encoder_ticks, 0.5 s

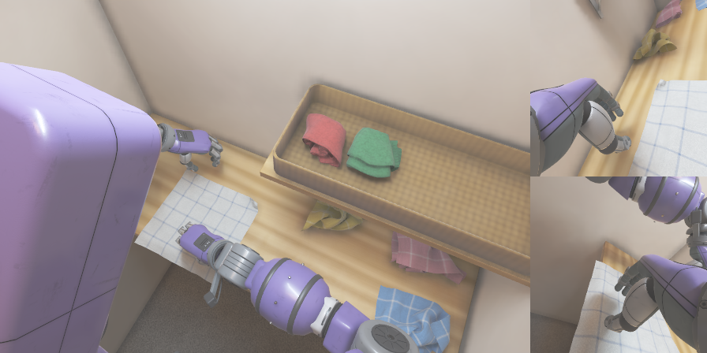R joints 61 29 -92 108 36 -30 13, 312 110 851, 6 25 -97, 22 94 26, 46, tips 15 16 125, 21 77 126, 4 77 126, -13 78 122. L joints 36 25 -10 89 52 -73 -37, 514 199 886, 4 -4 -100, -70 71 -6, 36, tips 15 -22 124, 21 -72 125, 4 -73 125, -13 -73 122. Torso joints 505. Base. Camera 132 -212 1748, 42 26 -87, 44 -90 -5
2744,2375,1002,3274,2454,1712,2190,46,15,16,125,21,77,126,4,77,126,-13,78,122,2457,2337,1936,3062,2637,1222,1630,36,15,-22,124,21,-72,125,4,-73,125,-13,-73,122,505,0,0,2048

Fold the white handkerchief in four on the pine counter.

2688,2490,991,3296,2429,1920,2140,45,15,17,125,21,76,125,4,76,126,-13,77,122,2467,2247,1844,3065,2537,1250,1694,34,15,-23,124,21,-72,125,4,-71,125,-13,-73,122,505,0,0,2048
